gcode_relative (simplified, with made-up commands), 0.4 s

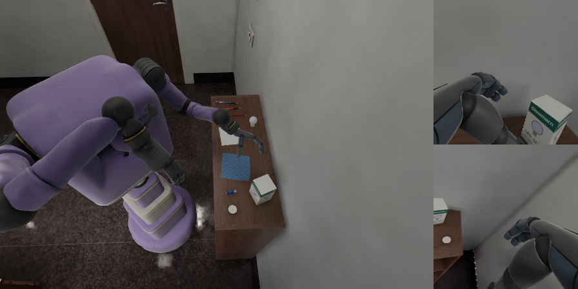R 413 29 1462, 0 0 -100, 100 0 0, 83, tips 17 -11 104, 26 92 107, 7 92 107. L 480 379 1206, 65 -43 -63, -63 -77 -11, 83, tips 17 11 104, 26 -92 107, 7 -92 107. Camera 714 -84 2015, -38 41 -83, 73 68 0

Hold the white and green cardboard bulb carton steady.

T1 G91 G1 X0.2 Y-0.5 Z-0.2
T2 G91 G1 X43.7 Y-18.0 Z-36.9 A-11.0 B-5.1 C11.4 S82.6
